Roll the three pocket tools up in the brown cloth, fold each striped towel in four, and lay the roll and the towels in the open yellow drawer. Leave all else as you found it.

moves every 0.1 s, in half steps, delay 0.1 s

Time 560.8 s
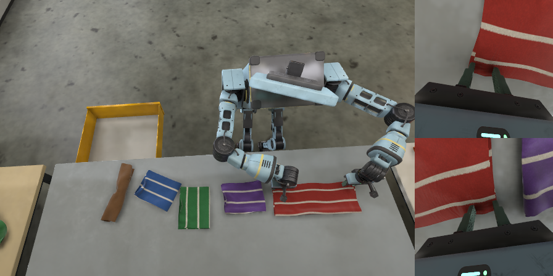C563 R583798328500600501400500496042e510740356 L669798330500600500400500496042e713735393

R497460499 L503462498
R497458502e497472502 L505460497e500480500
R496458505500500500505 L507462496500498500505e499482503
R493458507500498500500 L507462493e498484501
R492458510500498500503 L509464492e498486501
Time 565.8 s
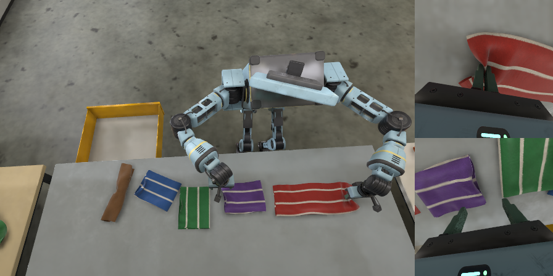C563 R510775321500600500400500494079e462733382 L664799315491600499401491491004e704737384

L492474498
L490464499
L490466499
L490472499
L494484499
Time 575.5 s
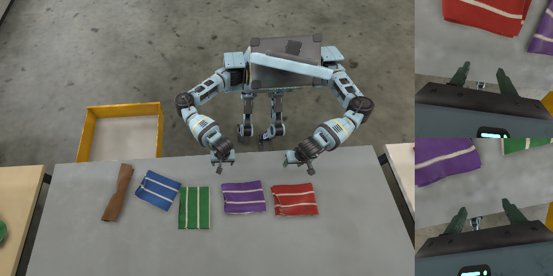C563 R512775358500600500400500495079e465733422 L594775356492600499400492495060e662723403

B464506499
B478503499
B492501500
hold
hold
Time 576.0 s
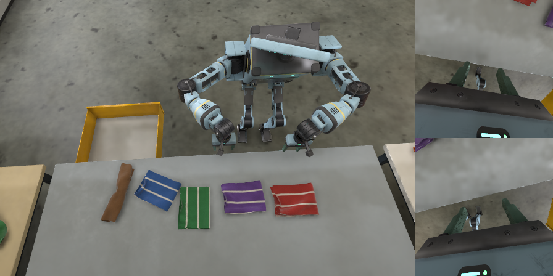C563 R513774372500600499400500495079e466733433 L595774370492600499400492495060e663723414

hold
hold
hold
hold
R502500499500498500497 L501500497500502500497
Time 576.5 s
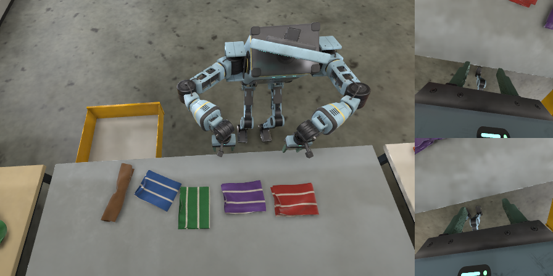C563 R513775371500600500400500495079e466733432 L595775369492600499400492495060e663723414

R511500491495486503500 L505500492495514496497
R523502481490474506500 L511502484489526493500
R531502474487470506500 L514502477486530490500
R536502470485468507494 L516502473486532490500
R539502468486468509500 L515502472487532491500
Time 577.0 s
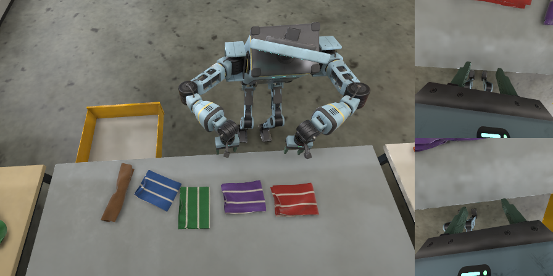C563 R518775367497600492403496477070e469733429 L598775365497600493401498514057e662722414

R544502465488468507500 L519502469487532491497
R547502461487468506500 L519502467486532490500
R548502460485468507494 L520502464485530491500
R551502461485468507500e535492473 L520502464486530492500e508496502
R554502459487468506497 L522502463487532491496e506496501
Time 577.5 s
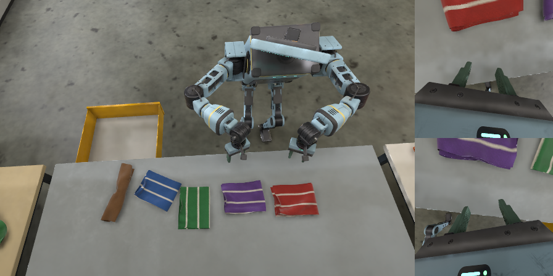C563 R531776357495598479415485450064e478732421 L602776356501598480410509542054e663723414

R555502456487470506500 L522502463486532490500
R556504458486470509497 L521504461486532490500
R558502457486468509500 L521502461487532491500
R560500456485468507497 L521502461487532491497
R558500457487468506500 L521502461485530491500
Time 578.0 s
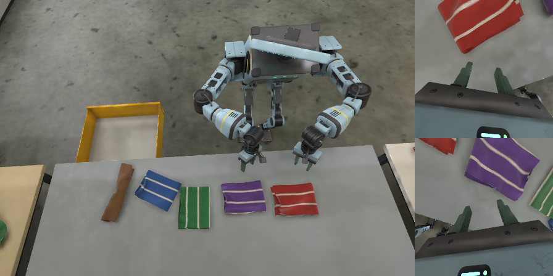C563 R547776346497594466434473430055e490732414 L608776346502595468427523565047e666724414

R558502457487468506497 L521502461485530491500
R558502457485468507500e543496482 L519502462487532491500
R556502458485468507497 L519502462487532491497
R553500460485470507500 L518502465485532491500
R552502463488470507497 L516500466485532491500e517500504
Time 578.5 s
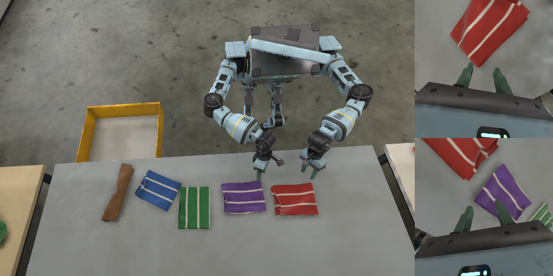C563 R562777334503589455459460418049e502733409 L613777335498590456451538579044e669726414

R550500464488468507500 L515500467487532491500
R547500466485468507497 L514500470487530491497
R542502469485468507500 L514504473487530491500
R541500472487468506497 L512500474486532490500
R536500475487468506500 L511500476486532490500
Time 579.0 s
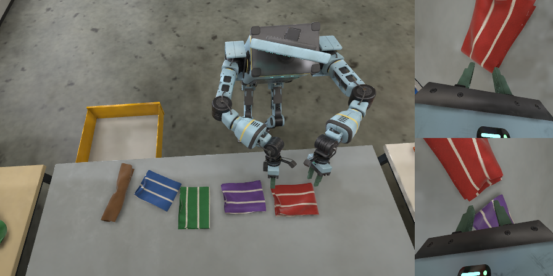C563 R575777326512584447487448416040e511735407 L617777327491584446480551583041e673728414

R529500479487470506500 L507500481487530491500
R516500488492482505500 L504500488492518495500
L501500497497506499500
L498500501
R500500500
